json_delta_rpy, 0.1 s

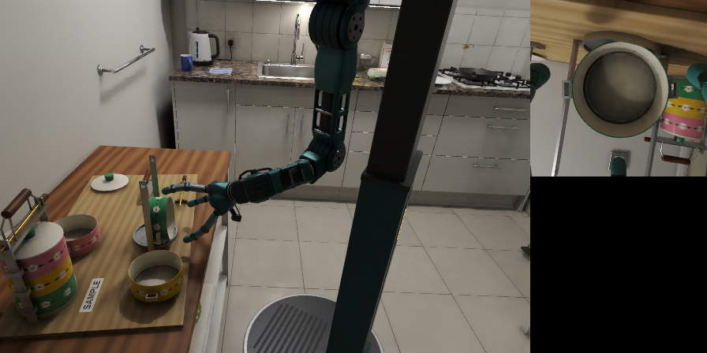R 358 260 99, 78 45 -42, -35 89 31, 143, tips 0 -80 153, 69 40 153, -69 40 153. Base. Camera -197 875 652, 40 -79 -48, -88 -47 5

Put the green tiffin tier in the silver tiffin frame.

{"arm": {"grip": 0.96}}
